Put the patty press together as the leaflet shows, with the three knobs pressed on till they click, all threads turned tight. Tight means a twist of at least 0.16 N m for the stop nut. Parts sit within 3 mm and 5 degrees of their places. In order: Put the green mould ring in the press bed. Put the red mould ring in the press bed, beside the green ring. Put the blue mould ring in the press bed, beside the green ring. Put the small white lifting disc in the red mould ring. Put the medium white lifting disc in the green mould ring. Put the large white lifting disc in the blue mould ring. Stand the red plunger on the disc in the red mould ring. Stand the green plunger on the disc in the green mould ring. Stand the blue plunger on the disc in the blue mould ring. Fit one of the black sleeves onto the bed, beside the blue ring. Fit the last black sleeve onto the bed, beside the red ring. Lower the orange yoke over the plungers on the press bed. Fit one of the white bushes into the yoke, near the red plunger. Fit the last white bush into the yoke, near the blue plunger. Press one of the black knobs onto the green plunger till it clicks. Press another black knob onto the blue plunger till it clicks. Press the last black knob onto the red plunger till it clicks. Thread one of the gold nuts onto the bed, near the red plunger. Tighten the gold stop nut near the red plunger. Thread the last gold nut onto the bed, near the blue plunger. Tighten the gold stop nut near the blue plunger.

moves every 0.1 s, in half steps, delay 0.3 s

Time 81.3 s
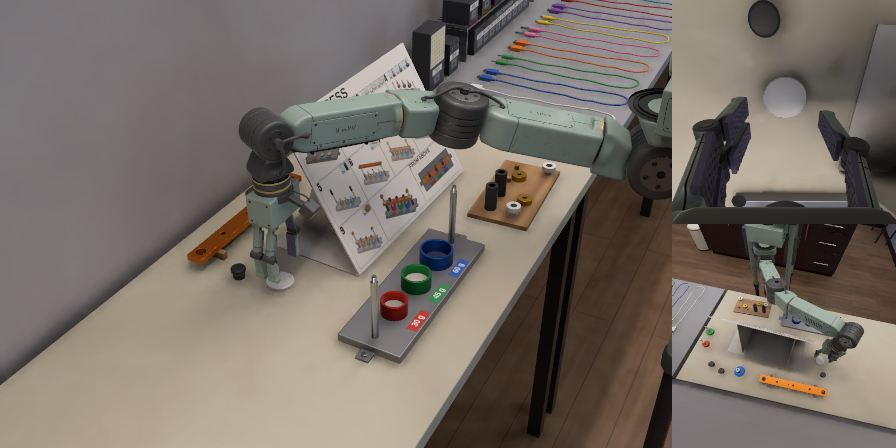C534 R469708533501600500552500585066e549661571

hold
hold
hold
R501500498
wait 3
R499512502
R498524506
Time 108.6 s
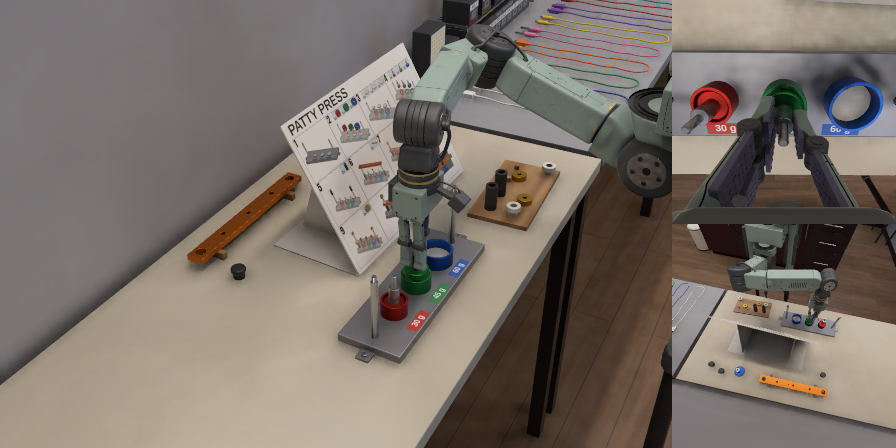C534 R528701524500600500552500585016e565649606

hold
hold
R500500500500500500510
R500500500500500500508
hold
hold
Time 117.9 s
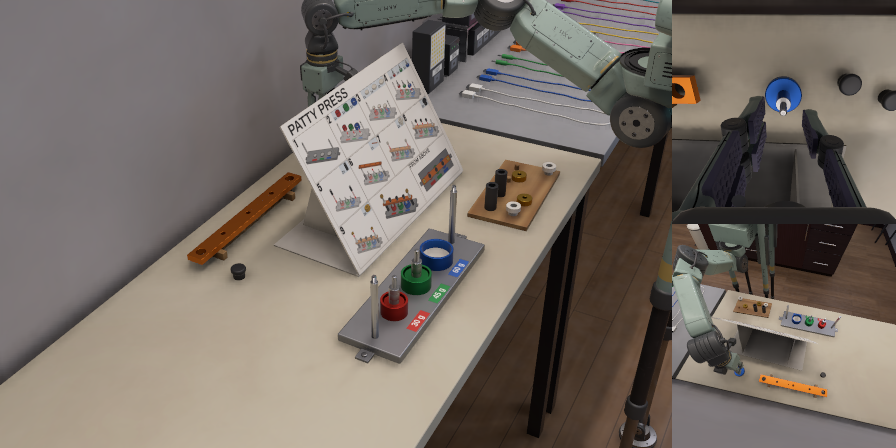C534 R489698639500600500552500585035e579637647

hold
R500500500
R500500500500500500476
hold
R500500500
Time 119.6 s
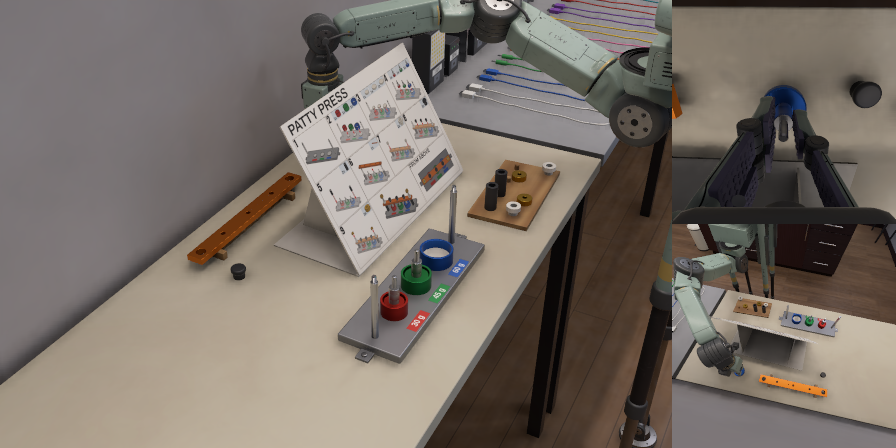C534 R489707639500600500552500585016e578645653

R500392478
R503394471500500504500
R502394467498500510500
R503398465496500516500e513468488
R505396459495498518500e514478497
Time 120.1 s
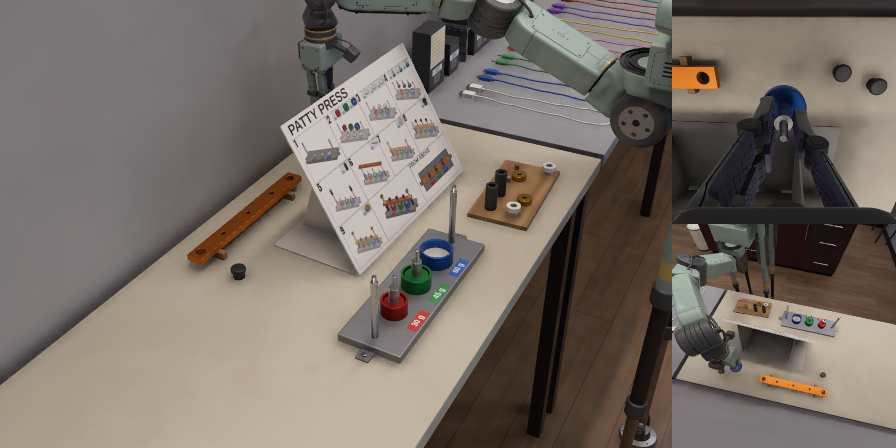C534 R489682636499600500552501585016e577641648

R507402460497498520500e513482501
R508400456497498520500e514478497
R514410452495498518500e515474493
R519422450497498514500e514478492
R528440449498498510500e509488499
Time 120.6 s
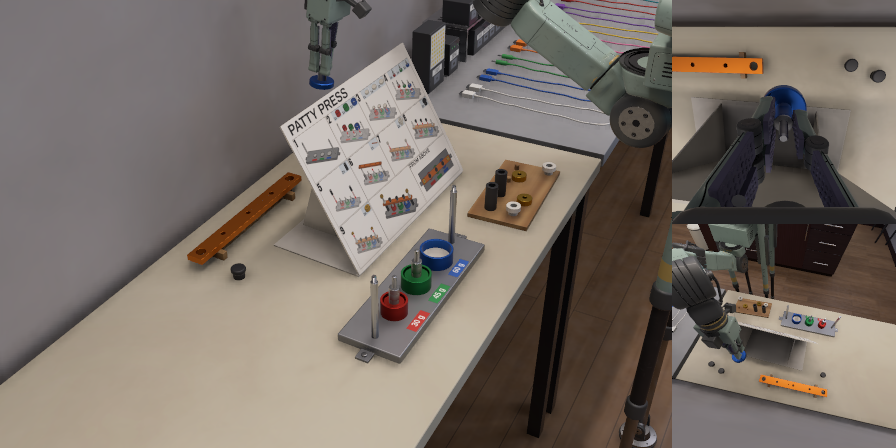C534 R490655626484599497550511586016e580633644

R536452445499498508500e507492505
R541468443e510496508
R546482441e510496508
R550496438e509498510
R549508439499498497500
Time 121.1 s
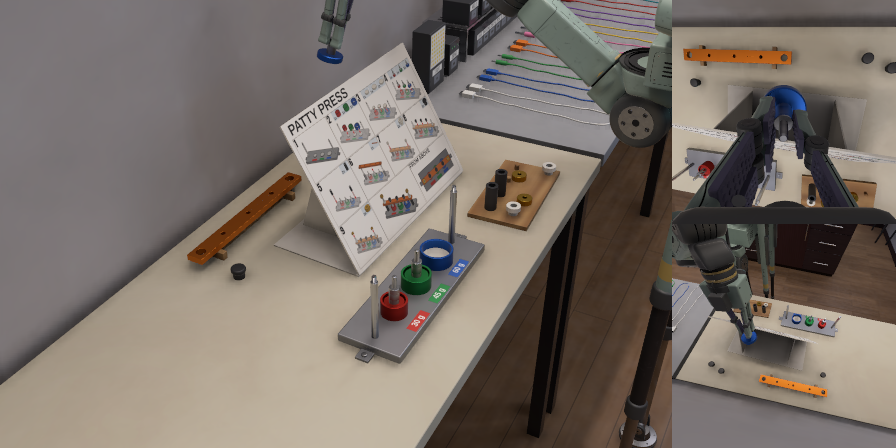C534 R497637612473596495547518586016e583628644

R548516437
R546522436500500496500
R543530437
R539534436500502494500e478524496
R536542434501502492500e468532490
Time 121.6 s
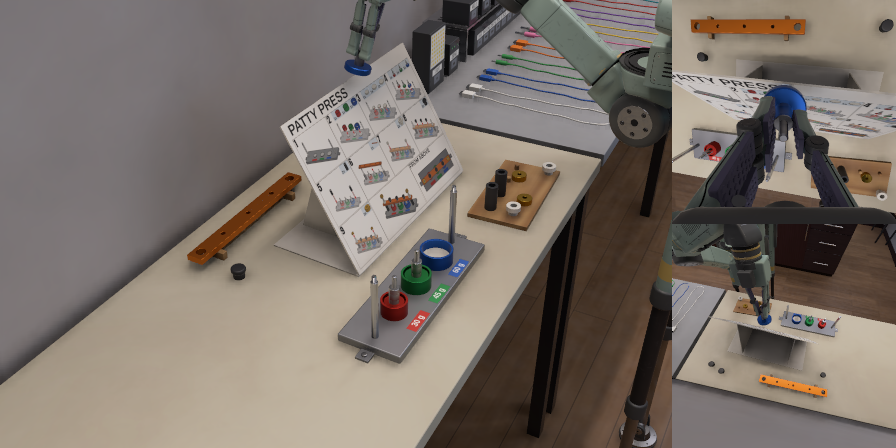C534 R510638596474596495547518586016e586628647

R533554431500502489500e470522482
R532562427501502487500
R531566424501502485500
R528574421504500484500
R527576423504500484500
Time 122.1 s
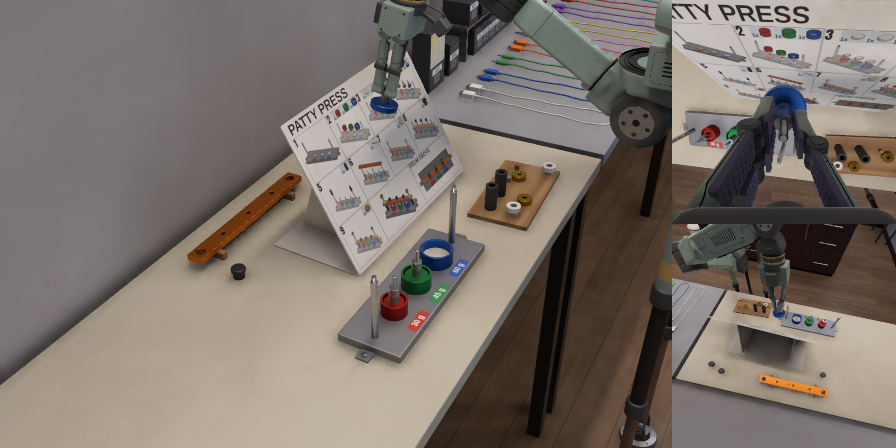C534 R520650578480598496550514586016e581632645

R528578427502500484500
R528576432501500485500
R532578433501500487500
R533578436502500490500
R535578443
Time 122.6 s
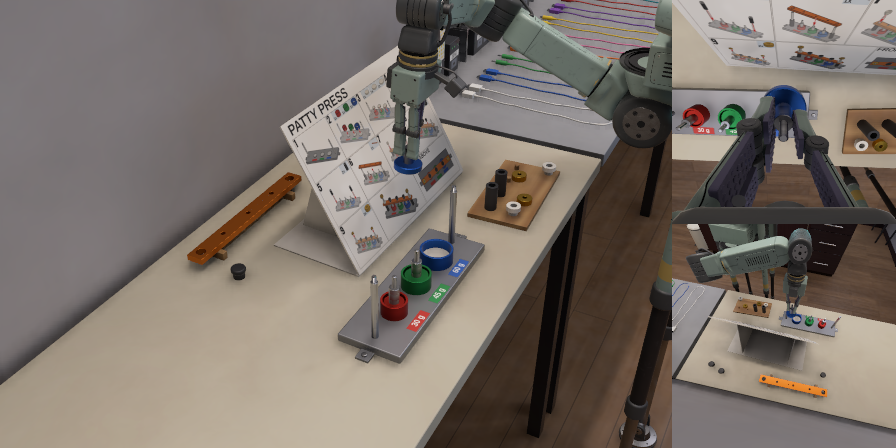C534 R528670558494600499552504586016e572637635

R533574453
R525562467
R513544483
R504524495498502499500
hold
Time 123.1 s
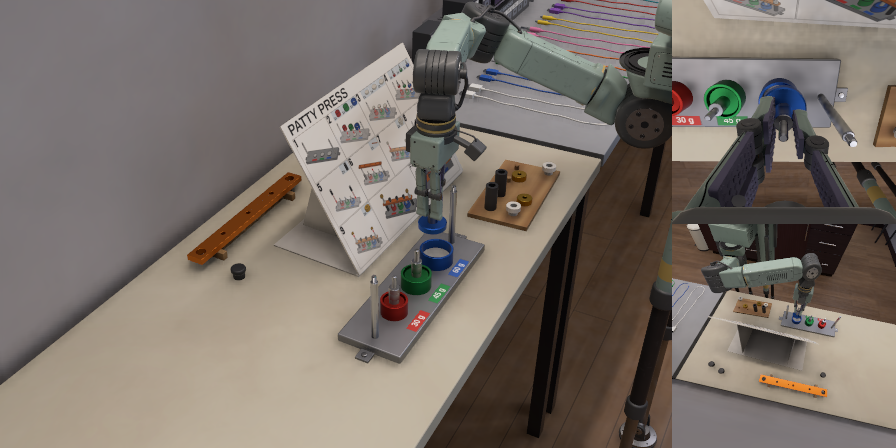C534 R537691542500600501552499586016e566645627

R500498500500500500500
hold
R500500500
R500510500
R501522498
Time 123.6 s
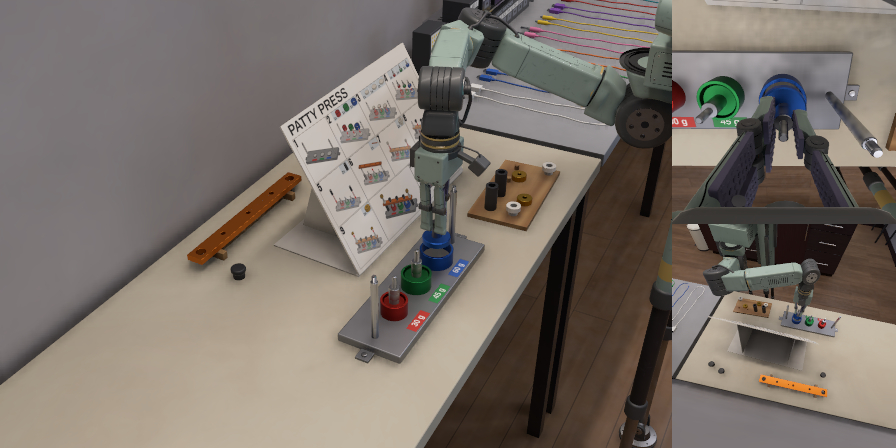C534 R538695541500600500552500585016e565648627

R501526498
R501526498
R500522500
R500518500
R500510500
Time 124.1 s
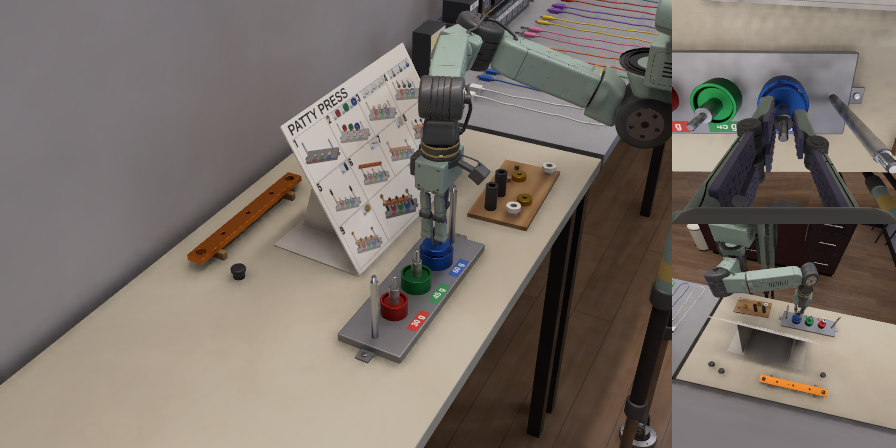C534 R538699541500600500552500585016e564649627

hold
hold
R500500500500500500510
R500500500500500500508
hold
hold
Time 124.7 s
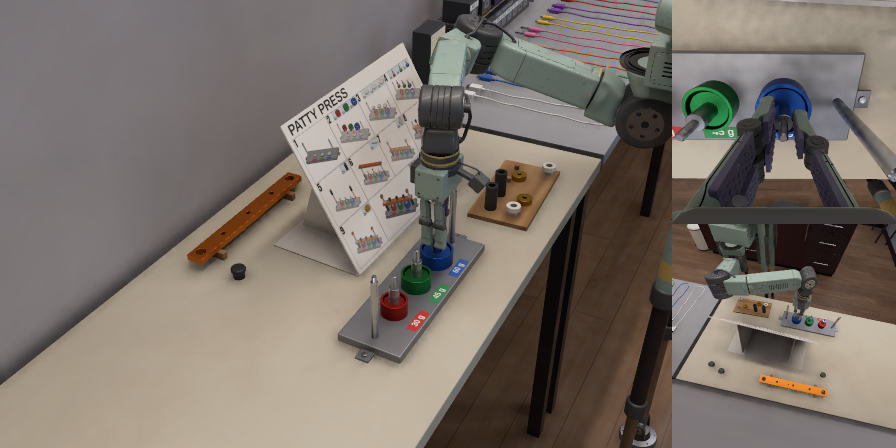C534 R538703541500600500552500585016e563651627

R500496500
R500480500
R500458500500500500516
R502436501
R503420503
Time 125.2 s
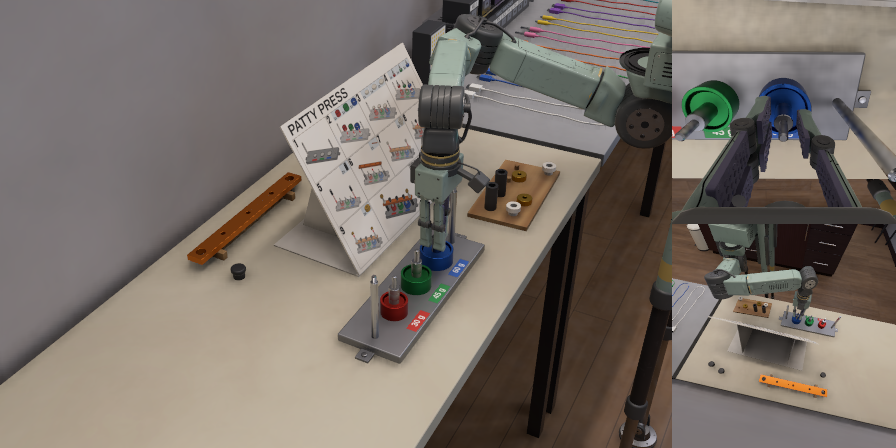C534 R538703541500600500552500585024e563651627

R511410517
R523414535
R540440558
R551470573
R556498583
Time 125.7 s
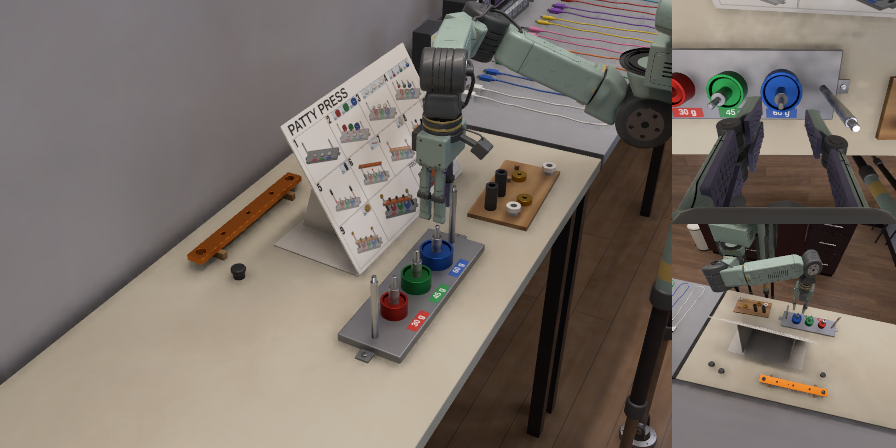C534 R538688541500600500552500585040e566643626

R558514584
R561524587
R559526587
R559528587
R559528587
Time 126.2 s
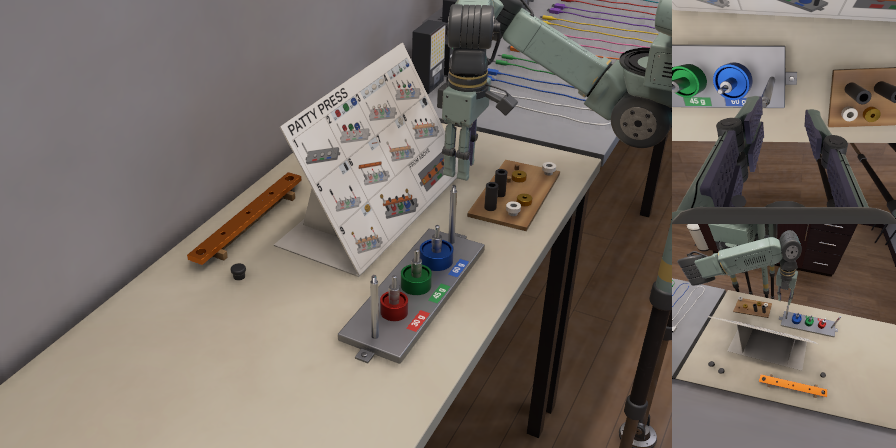C534 R552678561499600500552501585040e576641645

R558530584
R557536582e570532576
R551548573e583514568
R542554559e577514557
R526552538
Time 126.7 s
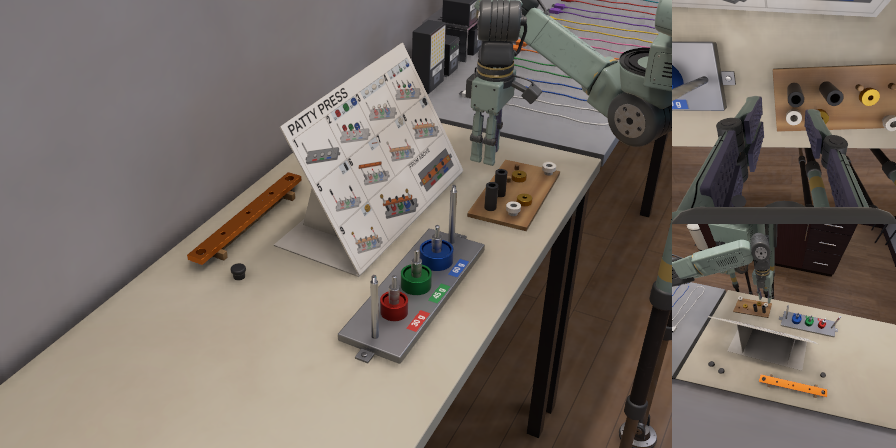C534 R567685584499600500552501585040e590649668

R511542517
R503524503
hold
hold
hold
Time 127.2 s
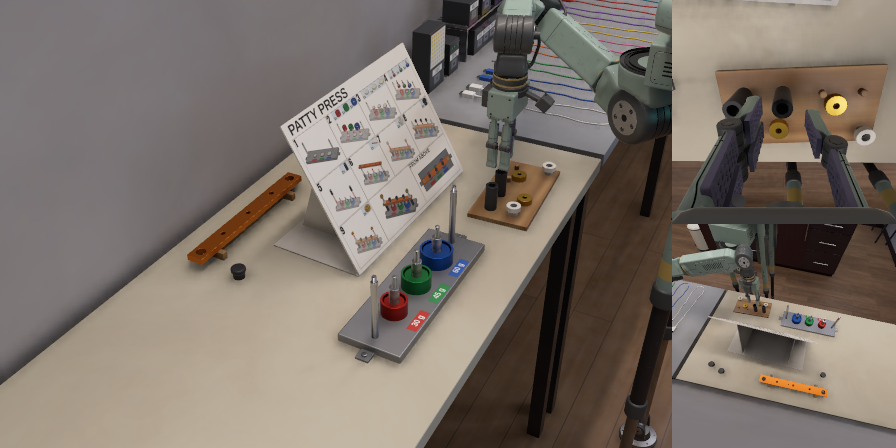C534 R576696597500600500552500585040e605655681

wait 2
R499514497
R499528497
R499536497
R498536499500500500491
R500530500
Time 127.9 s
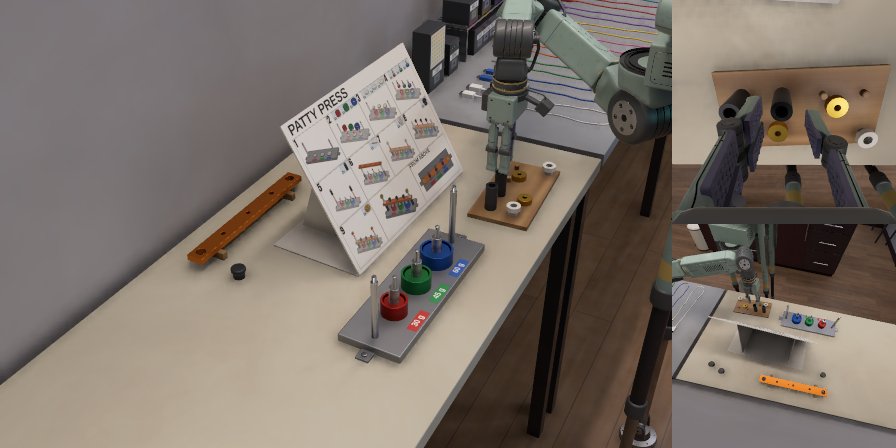C534 R576699597500600500552500585040e604655681

R500522500
R500510500
hold
hold
R500500500500500500488
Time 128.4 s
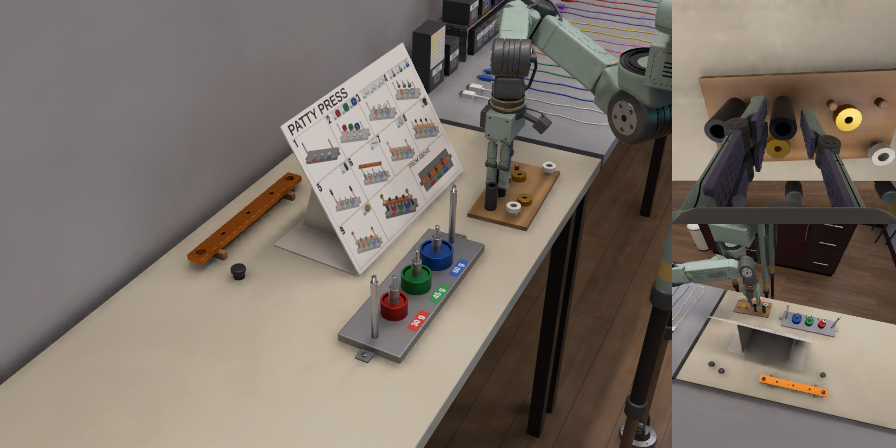C534 R576707596500600500552499585031e603659681

hold
hold
hold
hold
hold
R500500500500500500497
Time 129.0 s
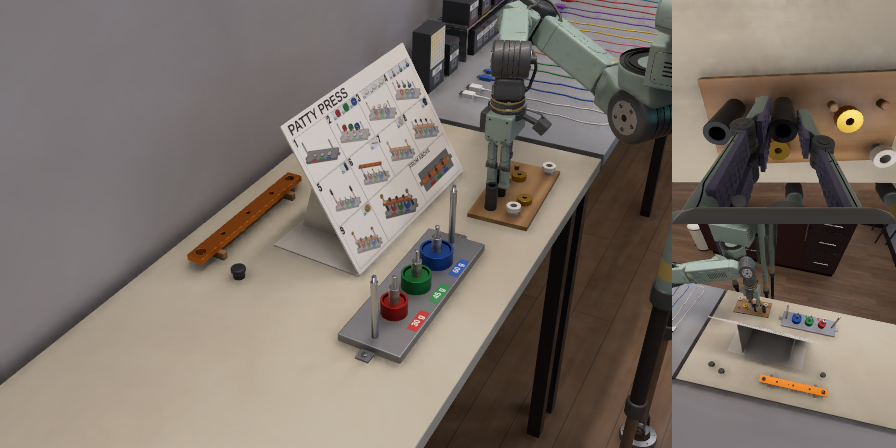C534 R576708596500600500552500585024e603659681

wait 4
R500484500
R499464497
R493442491
R486430480
R472426461
R461430446
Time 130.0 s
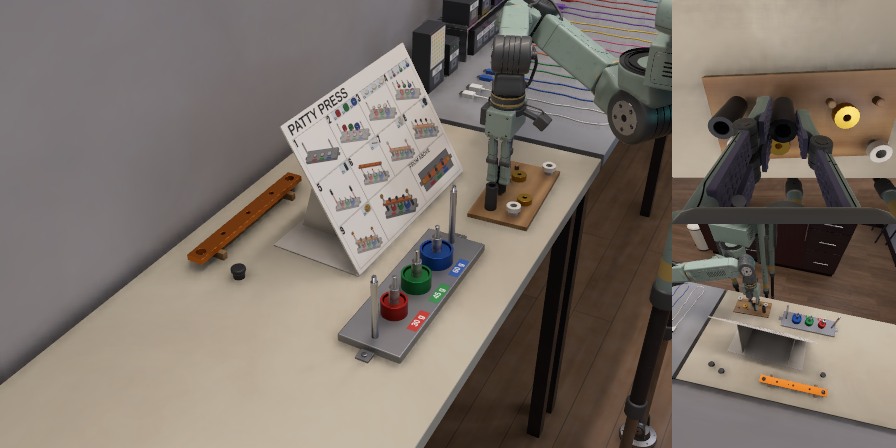C534 R576705596500600500552500585021e604657681

R453438433
R450444429
R449450427
R447454426
R447456426e463462424
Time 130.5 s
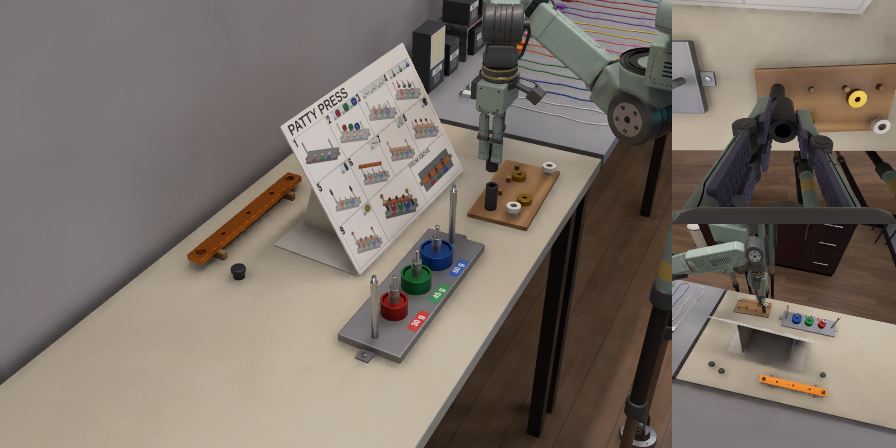C534 R568686585500600500552499585021e593645669

R445454425e453482420
R448462429e446504422
R451472432e454504425
R467496453
R484516479
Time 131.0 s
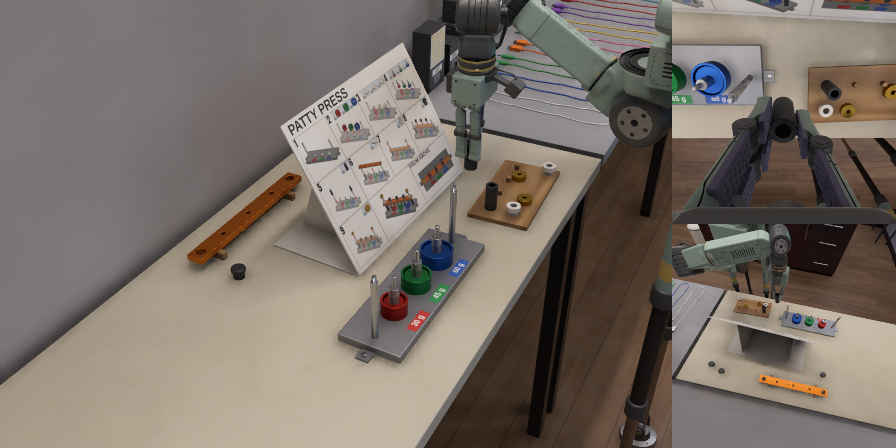C534 R556674567501600501552499585021e580636648

R493518495
hold
hold
hold
R501514498
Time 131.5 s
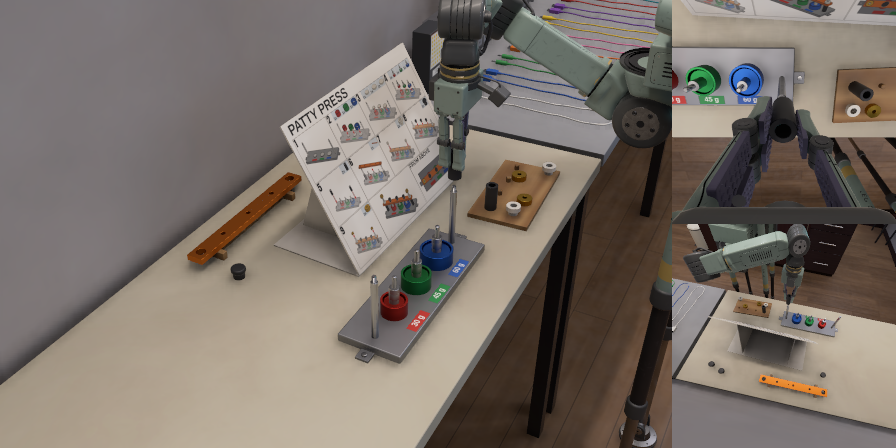C534 R547672555501600501552499585021e573637637

R501530496
R499538497
R500538500
R500550500
R499564502
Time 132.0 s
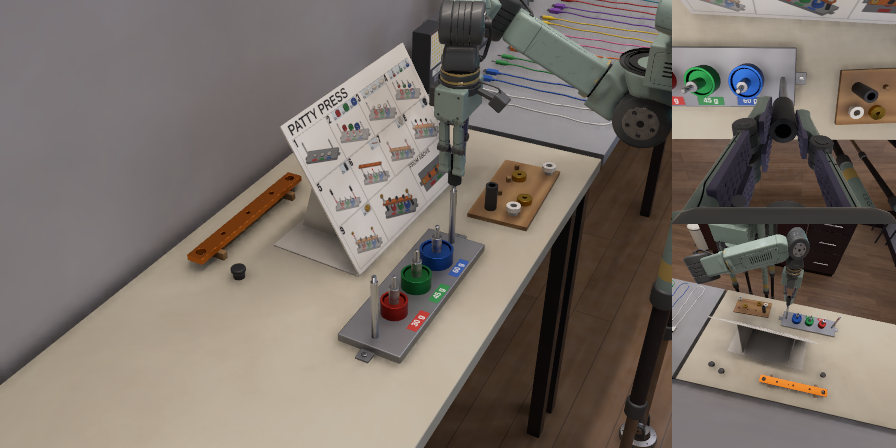C534 R547674555500600500552500585021e573639637

R499578502
R500582500
R500576500
R500562500
R500548500
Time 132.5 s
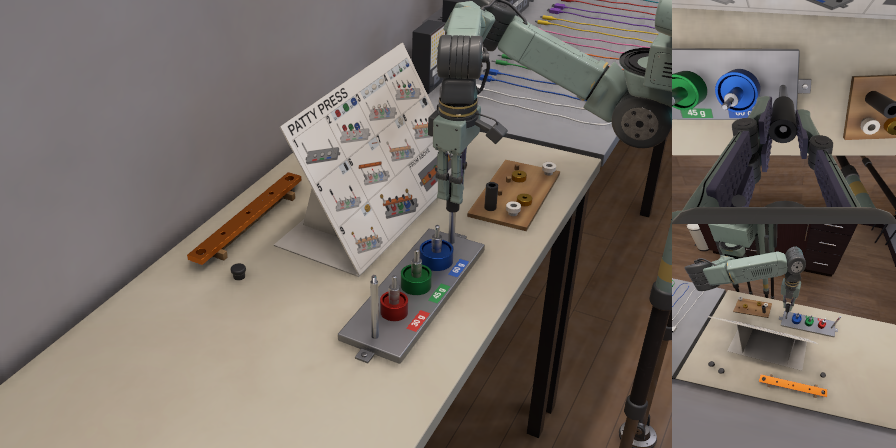C534 R547688555500600501552499585021e571645640

R500532500
R501516498
hold
hold
R500498500500500500509
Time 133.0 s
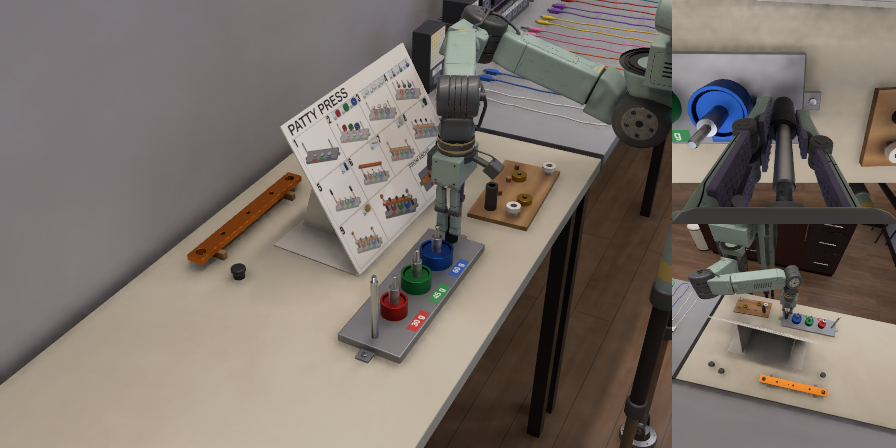C534 R547706555500600500552500585021e569652642

hold
hold
hold
R500498500
R500478500
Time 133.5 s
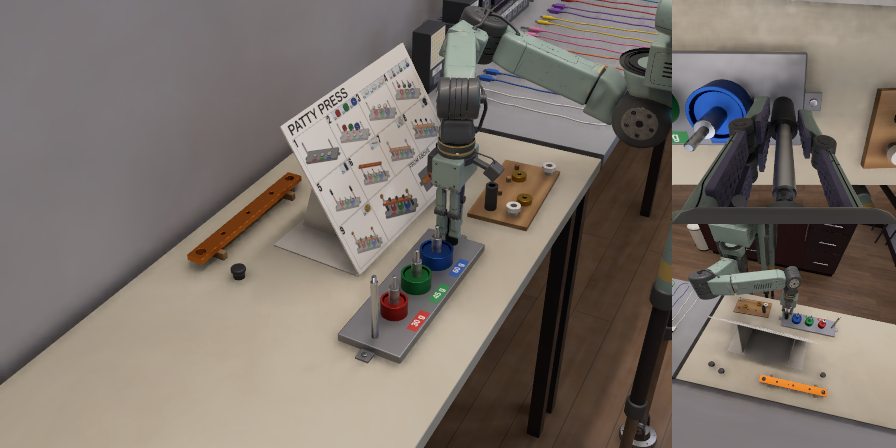C534 R547706555500600500552500585029e569652642

R500454500
R500434500
R500426500
R500422500
R503422503500500500509
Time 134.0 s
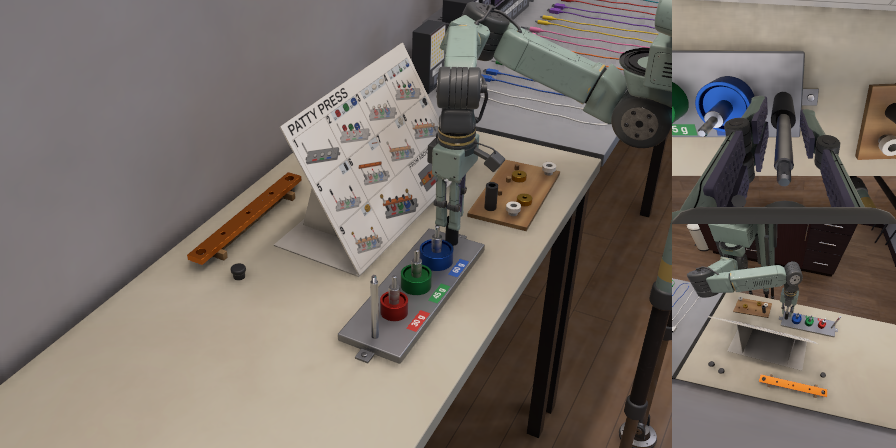C534 R547700555500600500552500585031e569650641

R514428518
R529442537
R544482558
R556524573
R560548579
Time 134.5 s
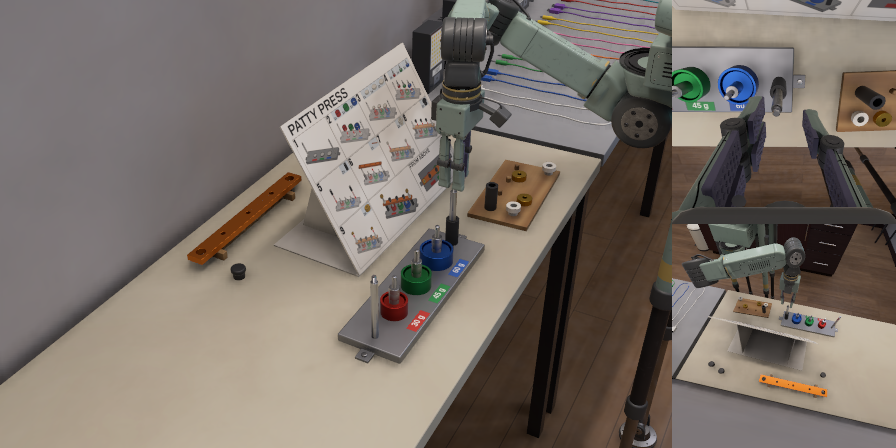C534 R549680557500600500552500585039e573642640

R559556576
R555560570
R549562563
R534554545
R519542524
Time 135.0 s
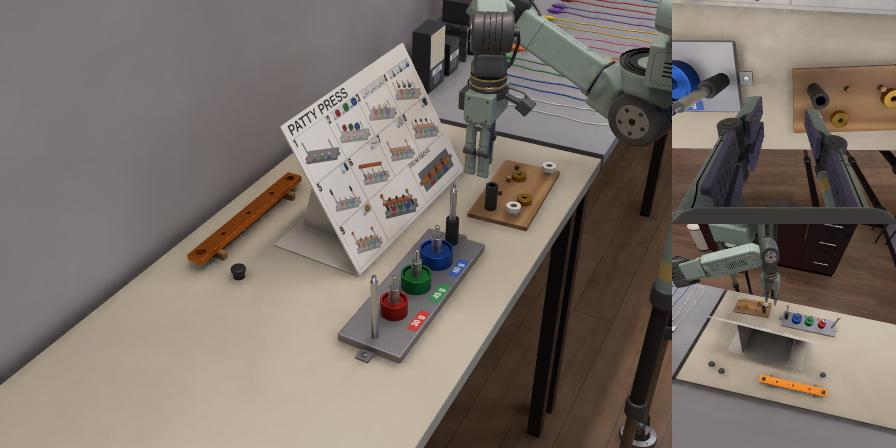C534 R562686574499600500552500585040e583646660

R508524507
hold
R500500500500500500500
hold
hold
